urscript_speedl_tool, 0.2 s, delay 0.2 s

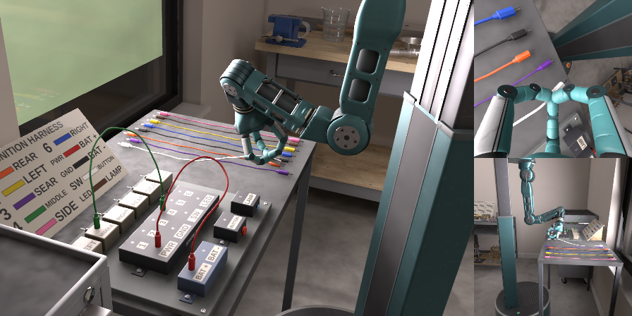R 116 542 1047, 47 88 -11, 19 -22 -95, 2, tips 0 -10 136, 6 4 133, -9 5 136. Base. Camera 1397, 3 46 89, 100 -6 0

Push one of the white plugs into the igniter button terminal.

speedl(in_tool([0.000, 0.000, 0.000, 0.00, 0.00, 0.00]), a=5)
rq_move(255)
set_thumb([0.000, 0.000, 0.000])
set_index([-0.030, -0.015, -0.015])
set_middle([0.000, 0.000, 0.000])
set_base([0.000, 0.000, 0.00])
